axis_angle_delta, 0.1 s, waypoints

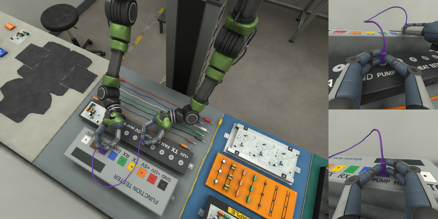R 594 -58 104, 98 20 -7, 20 -98 4, 6, tips 0 -11 143, 12 12 146, -12 12 146. L 481 64 54, 96 -26 -6, -27 -96 -2, 6, tips 0 11 143, 12 -12 147, -12 -12 147. Base. Camera 612 238 796, -37 -21 -91, -47 88 -1

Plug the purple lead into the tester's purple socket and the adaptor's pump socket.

right position: -0.2 0.0 -0.5; rotation: -0.09 1.00 0.01 1.0; gripper: 0.0; thumb: 0.0 -0.1 0.0; index: 0.0 0.0 0.0; middle: 0.0 0.0 0.0
left position: 0.0 0.0 -0.6; rotation: 0.35 0.88 -0.33 1.1; gripper: 0.0; thumb: 0.0 0.1 0.0; index: 0.0 0.0 0.0; middle: 0.0 0.0 0.0
base: 0.0 0.0 0.0
